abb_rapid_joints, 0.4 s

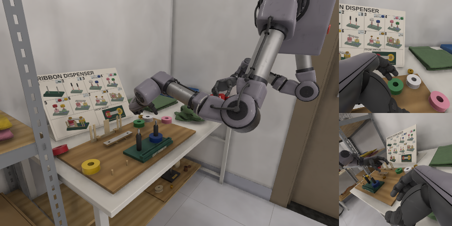R joints -26 -4 138 57 -84 8, 271 -42 175, -30 81 -50, 94 34 0, 29, tips 15 25 125, 22 69 126, 5 69 125, -13 70 122, -33 70 109. L joints -2 30 107 60 -55 18, 495 281 125, 5 -66 -75, -100 -3 -4, 74, tips 15 -3 124, 25 -91 125, 5 -91 125, -11 -40 66, -27 -38 60. Torso joints 522. Base. Camera -67 932 437, 52 -77 -35, -82 -57 3
T_ROB_R: MoveAbsJ [-26.0,-4.5,138.1,57.4,-83.8,7.9], vmax, fine, tool0;
T_ROB_R: g_MoveTo 29.4;
T_ROB_R: Set_thumb [14.9,24.8,124.7];
T_ROB_R: Set_index [22.4,69.1,125.5];
T_ROB_R: Set_middle [5.0,69.2,125.1];
T_ROB_R: Set_ring [-12.8,70.0,121.8];
T_ROB_R: Set_little [-32.9,70.2,109.3];
T_ROB_L: MoveAbsJ [-2.0,30.0,106.9,60.5,-55.2,17.8], vmax, fine, tool0;
T_ROB_L: g_MoveTo 73.6;
T_ROB_L: Set_thumb [14.7,-2.5,124.5];
T_ROB_L: Set_index [24.5,-90.9,125.4];
T_ROB_L: Set_middle [5.0,-91.4,125.0];
T_ROB_L: Set_ring [-11.3,-40.2,66.2];
T_ROB_L: Set_little [-27.1,-37.7,59.5];
Set_torso [521.8];
Set_base [0.0,0.0,0.0];

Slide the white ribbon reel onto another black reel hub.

T_ROB_R: MoveAbsJ [-26.0,-4.4,138.0,57.5,-83.8,8.0], vmax, fine, tool0;
T_ROB_R: Set_thumb [14.8,24.7,125.1];
T_ROB_R: Set_index [22.2,69.3,125.5];
T_ROB_R: Set_middle [5.0,68.4,124.8];
T_ROB_R: Set_ring [-13.2,70.1,121.8];
T_ROB_R: Set_little [-33.1,70.7,109.2];
T_ROB_L: MoveAbsJ [16.1,23.2,88.8,67.1,-74.2,-2.9], vmax, fine, tool0;
T_ROB_L: Set_thumb [14.8,-2.7,124.4];
T_ROB_L: Set_index [24.2,-91.0,125.3];
T_ROB_L: Set_middle [5.0,-91.5,125.0];
T_ROB_L: Set_ring [-11.5,-40.1,65.5];
T_ROB_L: Set_little [-27.1,-37.6,58.9];
Set_base [0.0,-0.1,0.0];
